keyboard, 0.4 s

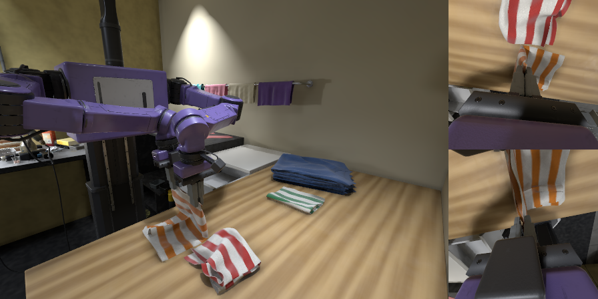R -158 282 612, 13 99 -2, -77 8 -64, 9. L -76 285 511, 3 100 9, -77 8 -64, 7. Base. Camera 1230, 0 26 97, 100 -1 0

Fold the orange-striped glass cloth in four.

R> a5 f2 s4 l1 x4 L> a5 f1 s4 x1
